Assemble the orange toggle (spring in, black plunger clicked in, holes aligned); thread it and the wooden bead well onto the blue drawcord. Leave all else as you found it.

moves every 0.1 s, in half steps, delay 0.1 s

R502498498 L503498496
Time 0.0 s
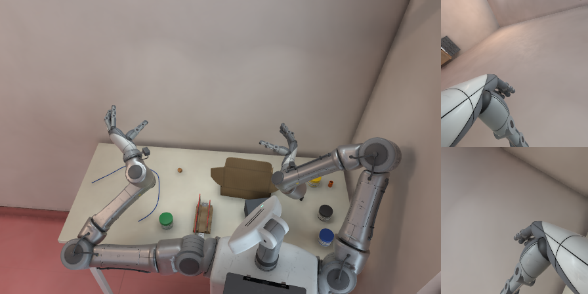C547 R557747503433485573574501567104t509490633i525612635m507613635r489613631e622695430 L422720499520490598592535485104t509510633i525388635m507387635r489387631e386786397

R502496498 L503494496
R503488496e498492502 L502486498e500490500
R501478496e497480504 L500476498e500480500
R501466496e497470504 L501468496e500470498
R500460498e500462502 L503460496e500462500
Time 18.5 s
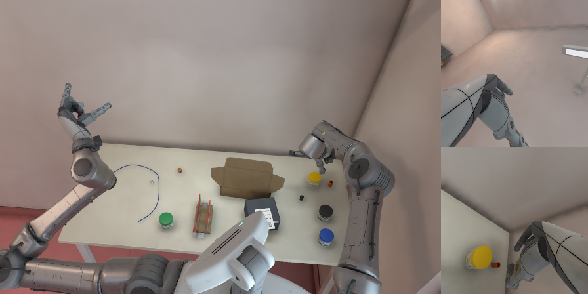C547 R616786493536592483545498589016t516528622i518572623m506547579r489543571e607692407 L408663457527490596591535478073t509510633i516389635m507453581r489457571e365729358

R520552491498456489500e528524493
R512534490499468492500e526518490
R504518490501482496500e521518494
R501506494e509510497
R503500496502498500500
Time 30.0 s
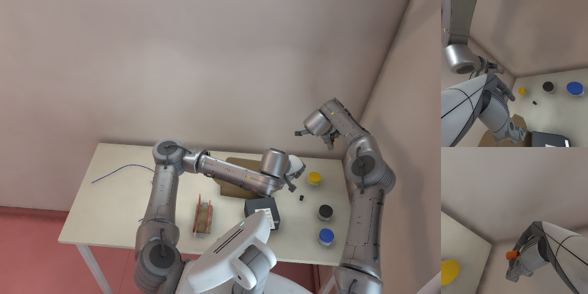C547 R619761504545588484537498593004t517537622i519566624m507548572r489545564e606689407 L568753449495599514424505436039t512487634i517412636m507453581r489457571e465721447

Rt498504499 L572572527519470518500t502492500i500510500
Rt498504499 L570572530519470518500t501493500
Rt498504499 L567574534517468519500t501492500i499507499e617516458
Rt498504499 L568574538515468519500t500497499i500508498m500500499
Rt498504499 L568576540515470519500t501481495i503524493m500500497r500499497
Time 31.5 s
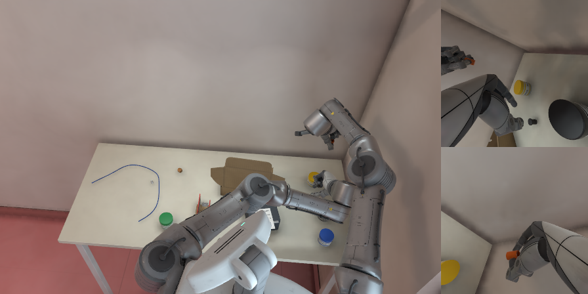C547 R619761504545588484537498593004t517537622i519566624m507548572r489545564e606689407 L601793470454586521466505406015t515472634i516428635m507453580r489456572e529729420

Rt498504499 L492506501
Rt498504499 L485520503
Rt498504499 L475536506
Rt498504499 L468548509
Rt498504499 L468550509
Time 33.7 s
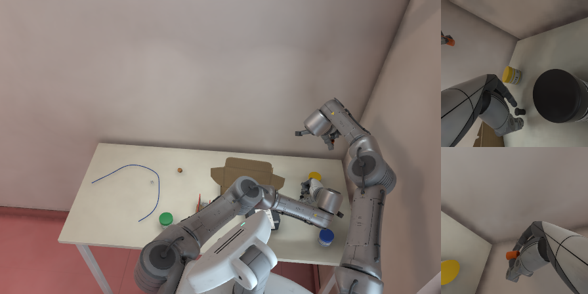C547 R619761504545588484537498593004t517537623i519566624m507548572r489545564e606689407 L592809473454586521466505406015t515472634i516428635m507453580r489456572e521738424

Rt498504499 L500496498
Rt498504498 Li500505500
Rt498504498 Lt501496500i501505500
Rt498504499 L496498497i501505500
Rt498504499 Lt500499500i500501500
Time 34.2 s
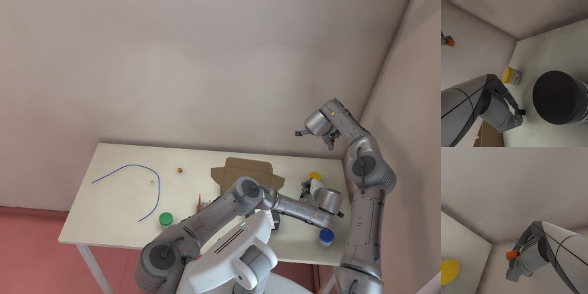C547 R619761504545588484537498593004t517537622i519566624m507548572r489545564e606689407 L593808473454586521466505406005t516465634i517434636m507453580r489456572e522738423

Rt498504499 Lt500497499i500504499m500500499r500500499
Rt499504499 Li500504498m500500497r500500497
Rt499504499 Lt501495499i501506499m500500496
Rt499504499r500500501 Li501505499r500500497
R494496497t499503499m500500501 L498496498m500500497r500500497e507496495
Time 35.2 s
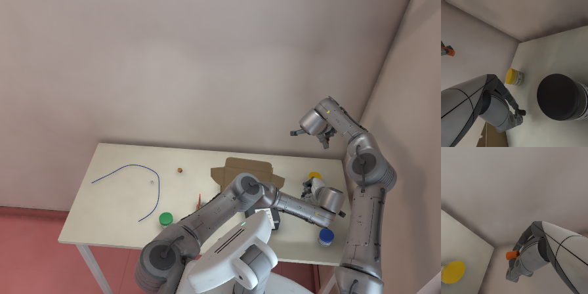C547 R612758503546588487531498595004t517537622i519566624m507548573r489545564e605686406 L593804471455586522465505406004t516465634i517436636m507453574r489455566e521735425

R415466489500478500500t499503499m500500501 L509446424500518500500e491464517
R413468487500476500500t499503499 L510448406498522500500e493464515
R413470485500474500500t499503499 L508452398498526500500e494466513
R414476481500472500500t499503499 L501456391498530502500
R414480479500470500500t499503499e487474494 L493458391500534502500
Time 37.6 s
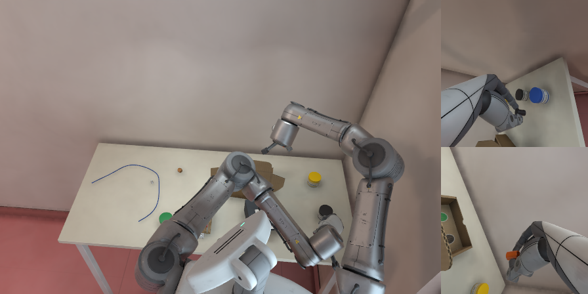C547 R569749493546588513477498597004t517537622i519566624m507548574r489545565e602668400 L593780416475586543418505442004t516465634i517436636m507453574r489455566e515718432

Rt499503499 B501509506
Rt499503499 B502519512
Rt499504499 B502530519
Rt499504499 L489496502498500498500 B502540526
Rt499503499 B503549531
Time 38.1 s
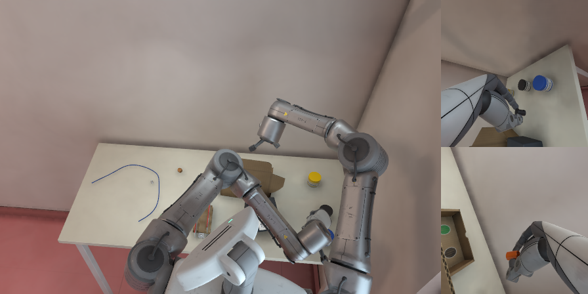C547 R553749498545588515473498596004t517537622i519566624m507548574r489545565e592668406 L580780423472586542421505439004t516465634i517436636m507453574r489455566e504718435

R494496497500500498500t499503499 B504556536
R498498498t499503499 B504562540
Rt499503499 B503566543
Rt499503499 B503569544
Rt499504499 B504571546
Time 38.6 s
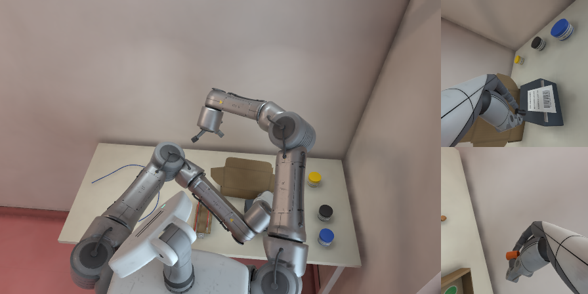C547 R497749512543588521460498591004t517536622i519566624m507548574r489545565e550668425 L534780441467587537430505429004t516465634i517436636m507453574r489455566e460718442

Rt499504499 B504571546
Rt499503499 B503568544
Rt499503499 B503565542
Rt499503499 B503559539
Rt499503499 B503552534
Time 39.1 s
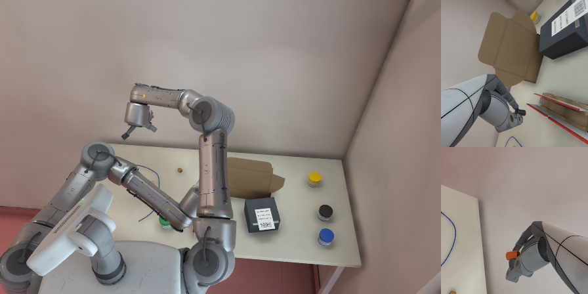C547 R430749517539588528446498584004t517536622i519566624m507548574r489545565e497668440 L479780453462587532443505418004t516465634i517436636m507453574r489455566e405718442

Rt499503499 B503545529
Rt499504499 B503536523
Rt499504499 B502526517
Rt499503499 B501516511
Rt499503499
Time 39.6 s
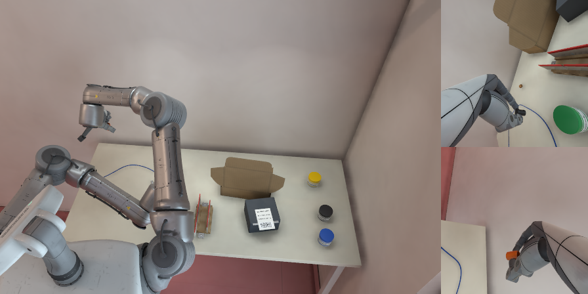C547 R394749515537588531438498579004t517537622i519566624m507548574r489545565e464668445 L447780456460587528450505414004t516465634i517436636m507453574r489455566e372718438

Rt499503499
Rt499503499 L504500499
Rt499503499
Rt499504499
Rt499504499 Lt502495499
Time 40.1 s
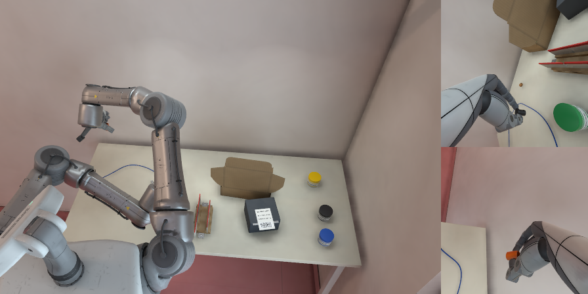C547 R394749515536588531438498578004t517536622i519566624m507548574r489545565e462668445 L447780456459587528450505413004t516465634i517436636m507453574r489455566e370718437

Rt499503499 Lt502495499
Rt499503499 Lt502495499
Lt502495499
Lt502495499
Lt502495499
L484500499500502500500t502495499
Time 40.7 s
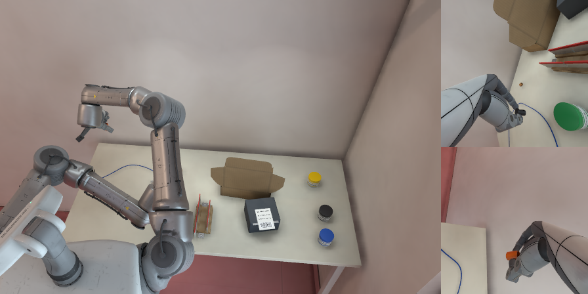C547 R393749515536588531438498578004t517536622i519566624m507548574r489545565e462668445 L447780456459587528450505413004t516465634i517436636m507453574r489455566e370718437

L464506500500506500500t502495499
L437512503500512500500t502495499
L412516505500516500500t502495499e400500505
L397518506500516500500t502495499e380494499
L391518509500518500500t502495499e373492492
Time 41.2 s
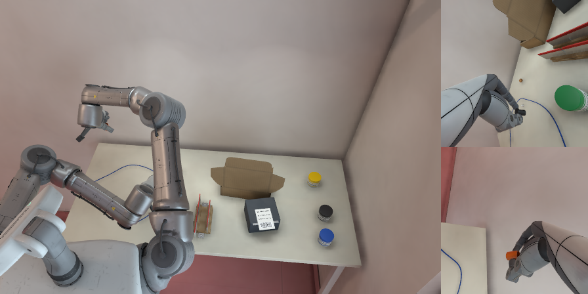C547 R393749515536588531438498578004t517536622i519566624m507548574r489545565e462668445 L436782457461587532444505417004t516465634i517436636m507453574r489455566e356718438

Re497506504 L390516511500518500500t502495499e369492481
L390512511500518500500t502495499e365492470
R512504492 L392508512500518500500t502495499e370486463
R529520483 L392510514500518502500t502495499e372488453
R553532477500502502500e516506503 L393504518500518502500t502495499e372482441
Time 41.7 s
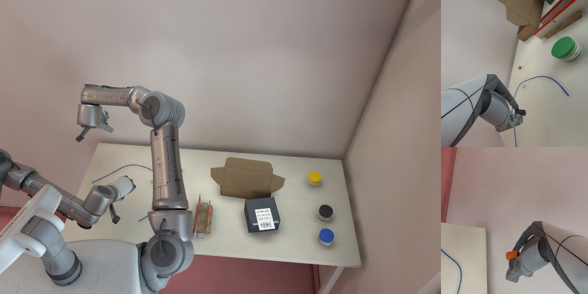C547 R394750514536588531438498578004t517536622i519566624m507548574r489545565e463668445 L407786460468587538431506428004t516465635i517436636m507453574r489455566e322715432

R571544468498504502500e544498504 L393500520500518500500t502495499e376478432
R571560452498504502500 L393502518498518500500t502495499e385474425
R559572441498504502500 L393498520500518500500t502495499e396472419
R538580434498504502500 L393496522500518500500t502495499
R521584428498504500500 L392492524500518500500t502495499
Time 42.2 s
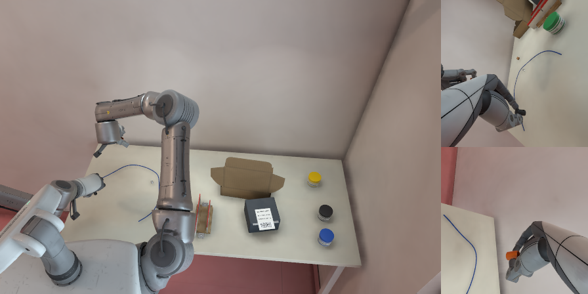C547 R409763505536589530440497580004t517536622i519566624m507548574r489545565e472667445 L379787465474586543420505441004t516465635i517436636m507453574r489455566e292709413

R505580426498504500500 L398488525500518500500t502495499
R493580422498504500500 L405486522500518500500t502495499
R483578424498504502500 L424488519500514500500t502495499
R473576424 L447490513500510500500t502495499
R468578427498504502500 L472494507t502495499
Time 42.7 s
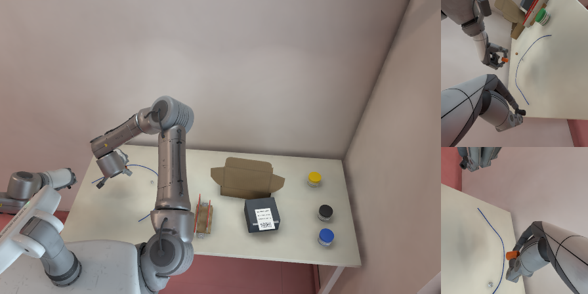C547 R410785486536589527443498582004t517536622i519566624m507548574r489545565e467676449 L354785470481586547411505454004t516465635i517436636m507453574r489455566e276702393

R467578433 Lt502495499
R473570447500502500500 Lt502495499
R480558464500502500500 L504498499t502495499
R490546478 Lt502495499
R498534489500500502500 Lt502495499
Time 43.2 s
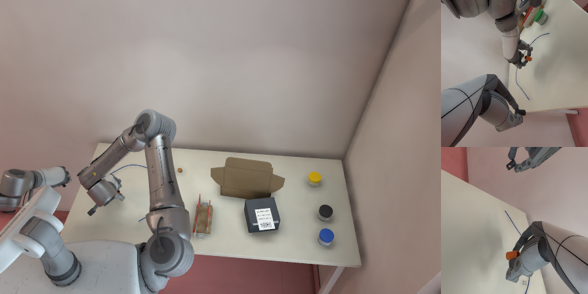C547 R402804471536590525445499583004t517536622i519566624m507548574r489545565e453692452 L350784471482586547410505456004t516465635i517436636m507453574r489455566e274701390

R501520496 Lt502495499
Lt502495499
Lt502495499
Lt502495499
Lt502495499
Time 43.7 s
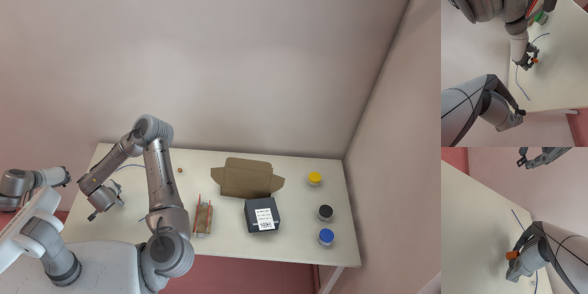C547 R401809470535590525445498583004t517536622i519566624m507548574r489545565e451696452 L350784471482586547410505456004t516465635i517436636m507453574r489455566e274701391

Lt502495499
R504498499 Lt502495499
L504498499t502495499
R504498501 Lt502495499
L504498499t502495499
Lt502495499
Lt502495498
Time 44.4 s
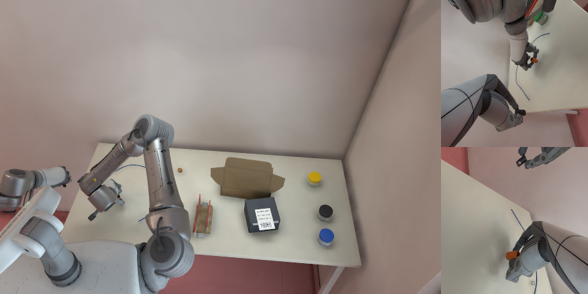C547 R402809470535590525445498583004t517536622i519566624m507548574r489545565e452696452 L350784472482586547410505456004t516465635i517436636m507453574r489455566e274701391

R503500496 Lt502495498
R503504496 Lt502495499
R502508498 Lt502495499
R502510498 Lt502495499
R502512498 Lt502495499
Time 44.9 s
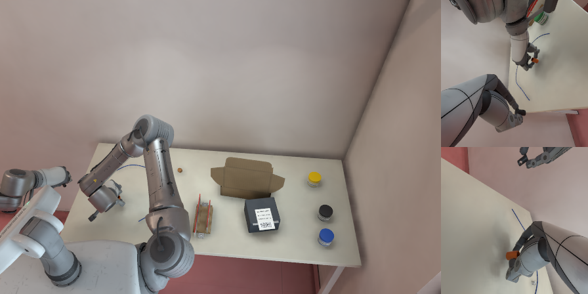C547 R402810470535590525445498583004t517536622i519566624m507548574r489545565e452697453 L350784472482586547410505456004t516465634i517436636m507453574r489455566e274701391

R502510498 Lt502495499
R502506498 Lt502495499
R502502498 Lt502495499
Lt502495499
Lt502495499
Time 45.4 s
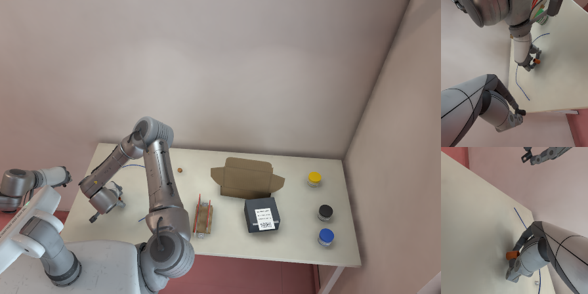C547 R402812470535590525445498583004t517536622i519566624m507548574r489545565e451699453 L350784472482586547410505456004t516465634i517436636m507453574r489455566e274701391

Lt502495499
Rt500502500i500498499 Lt502495499
Rt500501500i500499500 Lt502495499
Rt500499500i500501500 Lt502495499
Lt502495499
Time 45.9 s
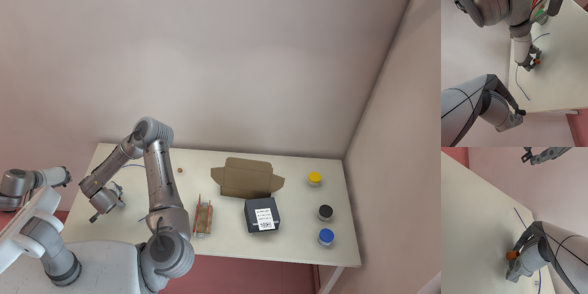C547 R402812470535590525445498583005t517536623i519566624m507548574r489545565e451699453 L350784472482586547410505456004t516465635i517436636m507453574r489455566e274701391

Rt500499500i500501500 Lt502495499
Rt500499500i500501500 Lt502495499
Rt500496500i500504500 Lt502495499
Rt499493500i499507500m500500502r500499502 Lt502495499
Ri499505500m500499504r500499504 Lt502495499
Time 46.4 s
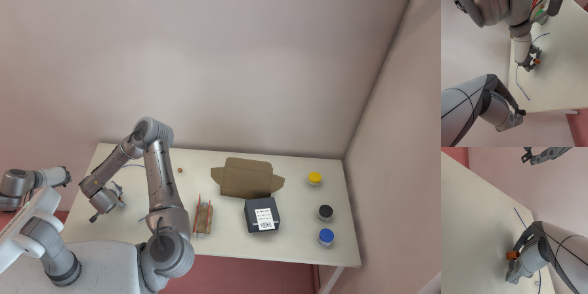C547 R402812470535590525445498583010t517533622i519570624m507548574r489545565e451699453 L350784472482586547410505456004t516465635i517436636m507453574r489455566e274701391

Rm500500505r500499504 Lt502495499
Rm500500504r500499503 Lt502495499
Rr500500502 Lt502495499
R502492498500502502500 Lt502495499
R504474501497504504500m500500501r500500501 Lt502495499
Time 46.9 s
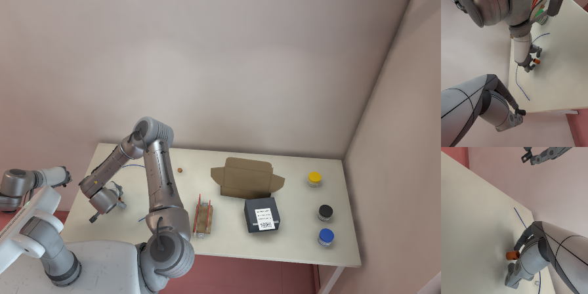C547 R402812470535590525445498583016t516528623i518574624m507547579r489544570e451699453 L350784472482586547410505456004t516465635i517436636m507453574r489455566e274701391

R511456506494510509500 Lt502495499
R531446518490518521500 Lt502495499
R551450531487526530500 Lt502495499
R568466542486530536500 Lt502495499
R573482545486532536500 Lt502495499
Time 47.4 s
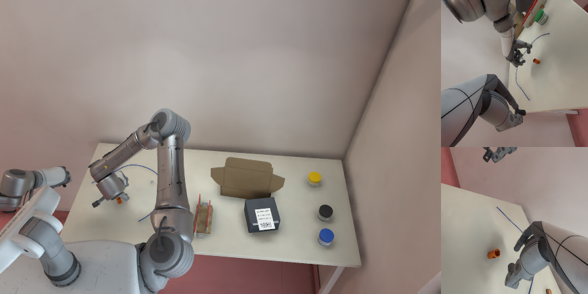C547 R408802475523596513458497591016t516528622i518574624m507547580r489543571e465691453 L350784472482586547410506456004t516465635i517436636m507453574r489455566e274701391

R575490546488532536500 Lt502495499
R575490548491530537500 Lt502495499
R575490546493530539500 Lt502495499
R573490545495530540500 Lt502495499
R570492541498530536500 Lt502495499
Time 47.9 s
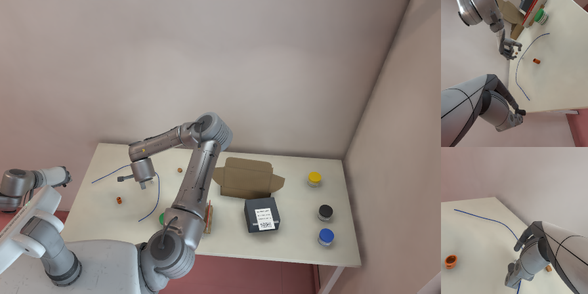C547 R426799487491600501486497599016t516528622i518574624m507547580r489543571e498693450 L350784472482586547410505456004t516465635i517436636m507453574r489455566e274701391

R561492535499526530500e572518472 Lt502495499
R546494526500518524500e546514480 Lt502495499
R527496517501512516500e529510487 Lt502495499
R511496506e511510496 Lt502495499
Lt502495499
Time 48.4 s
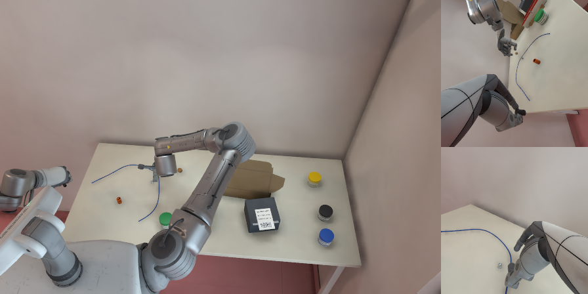C547 R437798495470595504505498600016t516528622i518574624m507547580r489543571e515697444 L350784472482586547410505456004t516465635i517436636m507453574r489455566e274701391

Lt502495499
R500500498 Lt502495499
R500504498t500503500i500497500 Lt502495499
R494518497t500502499i500498499 Lt502495499
R488534498t500504499i500496499m500500498r500500498 Lt502495498
R482550499t500502500m500500501r500500501 Lt502495498
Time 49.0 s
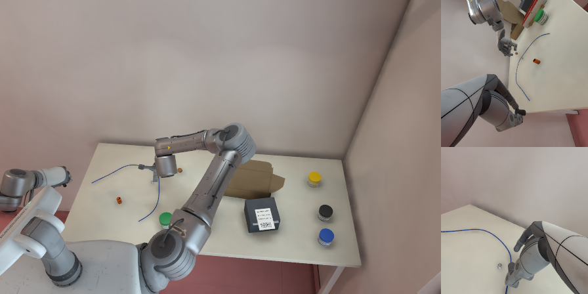C547 R437799495470595504505498600014t516530622i518572624m507547580r489543571e516699444 L350784472482586547410505456004t516465635i517436636m507453574r489455566e274701391

R480558499t500501500m500500501r500500501 Lt502495499
R482550497502500502500i500500501m500500501r500500501 Lt502495499
R488536498t500501500i500499500 Lt502495499
R492524497t500503499i500497499m500500498r500500498 Lt502495499
R494516497t500501500i500499500m500501500r500500499 Lt502495499
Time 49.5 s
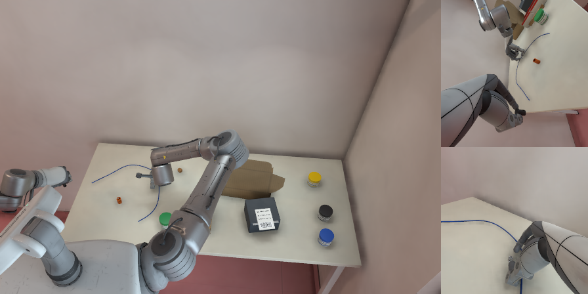C547 R432812495469595504504498600011t517532622i518570624m507547580r489543571e511710447 L350784472482586547410505456004t516465634i517436636m507453574r489455566e274701391

R498508498m500500501r500500501 Lt502495499
Rr500500501 Lt502495499
Lt502495499
Lt502495499
Rt500501501i500498500 Lt502495499
Rt501504500i501495500 Lt502495499
Lt502495499
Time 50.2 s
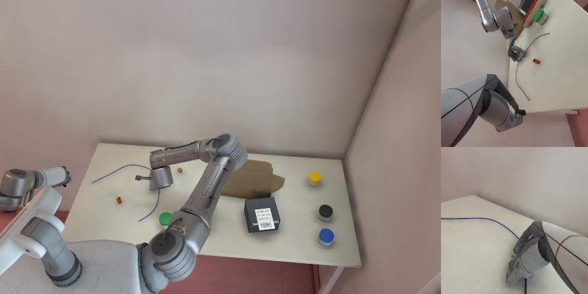C547 R431814495469595504505497600009t517533622i518569624m507547580r489543571e510712448 L350784472482586547410505456004t516465634i517436636m507453574r489455566e274701391

R500500500t501504500i501495500 Lt502495499
Rt500504500i500495500 Lt502495499
Lt502495499
Rt499500500i500499500 Lt502495499
Rm500500499r500500499 Lt502495499
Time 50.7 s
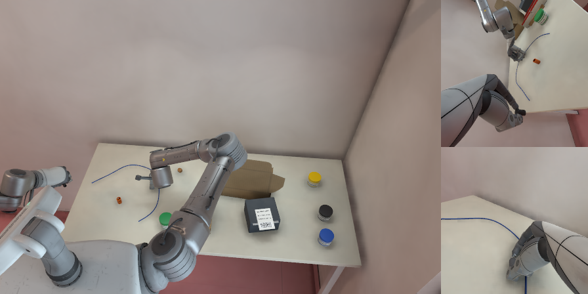C547 R431814495469595504505497600000t518538622i519562624m507547580r489543571e510712448 L350784472482586547410505456004t516465635i517436636m507453574r489455566e274701391

Lt502495499
Rm500500498r500500499 Lt502495499
Rt500501500r500500499 Lt502495499
Lt502495499
Lt502495499
R500494498 Lt502495499
R499478496500498500500 Lt502495499
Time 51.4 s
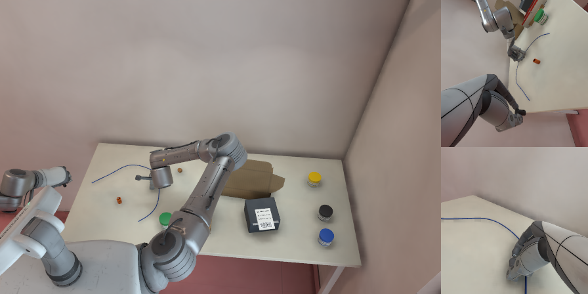C547 R431814495469595504505497600001t518538622i519562624m507547578r489543570e510712448 L350784472482586547410505456004t516465635i517436636m507453574r489455566e274701391

R492462490500494500500e498468500 Lt502495499
R474452473500486500500e489458502 Lt502495499
R457454456500480500500 Lt502495499
R443462443500478500500 Lt502495499
R434470436500476500500 Lt502495499
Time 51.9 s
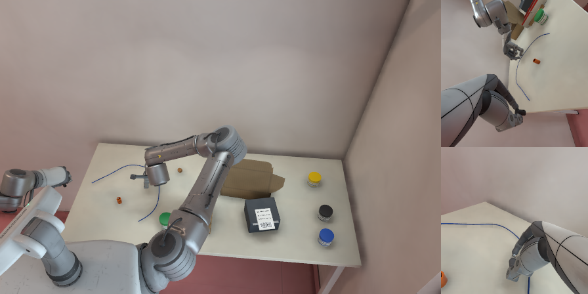C547 R425805489469595501494497600001t518538622i519563624m507547578r489543570e509705448 L350784472482586547410505456004t516465635i517436636m507453574r489455566e274701391

R432474433500474500500 Lt502495499
R434480438500476500500 Lt502495499
R438498447500478500500 Lt502495499
R448516460500484500500 Lt502495499
R468524476498490502500e465518512 Lt502495499
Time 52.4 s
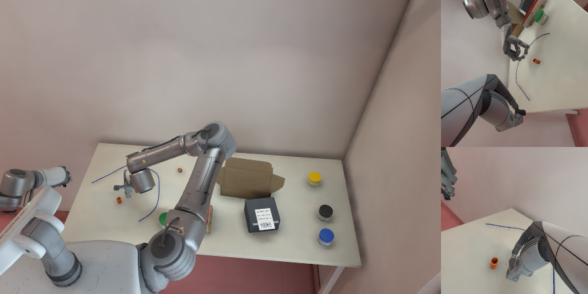C547 R408801473470595495473497596001t518538622i519563624m507547578r489543570e502703451 L350784472482586547410505456004t516465635i517436636m507453574r489455566e274701391

R482520489e476514508 Lt502495499
R495510495500498500500e489510504 Lt502495499
Lt502495499
R502498498 Lt502495499i500504499
Lt502495499
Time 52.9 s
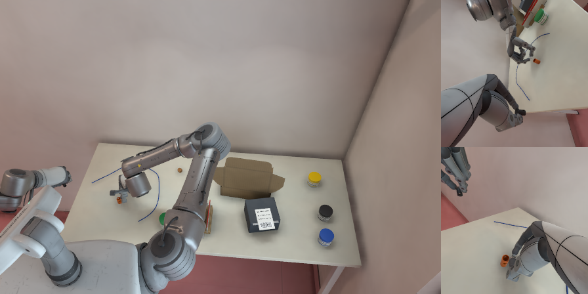C547 R404805471470595493470497595001t518538622i519563624m507547578r489543570e497706452 L350784472482586547410505456004t516465635i517436636m507453574r489455566e274701391

Lt502495498
Lt502495498
R496498497 Lt502495498
R491498494 Lt502496499
R487500494 Lt502496499
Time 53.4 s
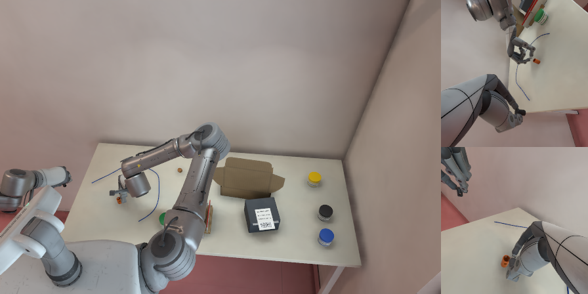C547 R404805471470595493470497595001t518538622i519563624m507547578r489543570e496706452 L350784472482586547410505456004t516464634i517435636m507453574r489455566e274701391

R485504493 Lt502496499
R489506494 Lt502496499
R494508497 Lt502496499
R500506498
hold
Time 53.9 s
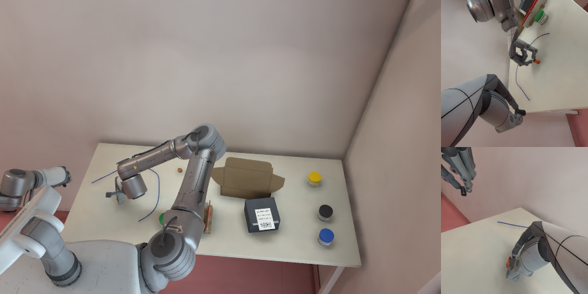C547 R401807470470595493470497595001t518538622i519563624m507547578r489543570e494708453 L350784472482586547410505456004t516464634i517435636m507453574r489455566e274701391

hold
hold
hold
hold
R500498498
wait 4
Rt500499500i500501500
hold
Rt500499500i500501500
Rt500498500i500501500
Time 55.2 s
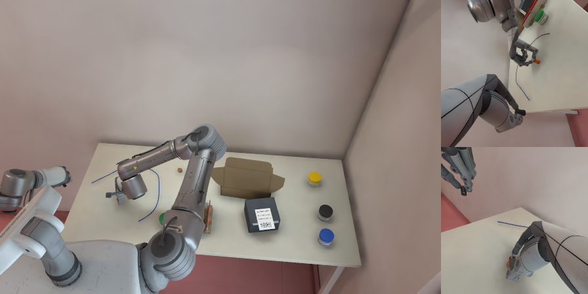C547 R401807470470595493470497595002t517537622i519563624m507547578r489543570e493708453 L350784472482586547410505456004t516464634i517435636m507453574r489455566e274701391

Ri500503500m500500501r500500501
Ri499503500
hold
R503494496m500500501r500500501
R505486497
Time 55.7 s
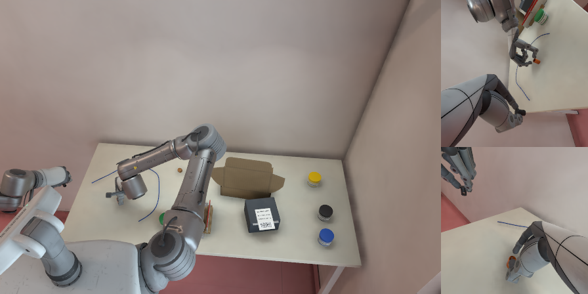C547 R401807470470595493470497595005t517535622i518566624m507547579r489543571e493708453 L350784472482586547410505456004t516464634i517435636m507453574r489455566e274701391

R510478500
R515476505
R519480505
R518488503
R512494500
